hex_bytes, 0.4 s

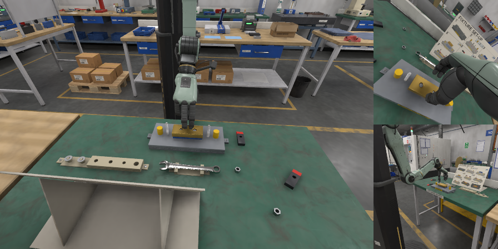R 10 403 542, -1 100 -2, -12 -2 -99, 64, tips 20 13 149, 31 96 150, 9 96 151, -13 50 71. Base. Camera 1367, 0 62 78, 100 0 0

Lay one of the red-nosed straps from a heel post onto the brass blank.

A1080072F80D7F4ADD5E48017F48007FA8138007F48148048017ED83E800800800
